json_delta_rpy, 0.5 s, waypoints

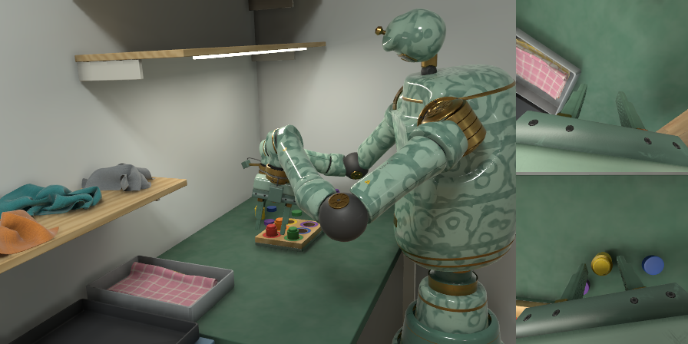R 560 -329 41, 25 -1 -97, -6 -100 -1, 51. L 470 164 151, 21 0 -98, -98 0 -21, 51. Base. Camera 331 1336 579, 13 -96 -24, -99 -12 -5

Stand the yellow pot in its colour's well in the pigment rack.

{"right": {"position": {"x": -0.3, "y": 0.0, "z": -3.0}, "rotation": {"roll": 0.1, "pitch": 0.0, "yaw": 0.0}, "grip": 0.40}, "left": {"position": {"x": 0.3, "y": 0.3, "z": -0.6}, "rotation": {"roll": 0.0, "pitch": 0.4, "yaw": -0.3}}, "base": {"forward": 0.0, "left": -0.6, "turn_left": 0.0}}
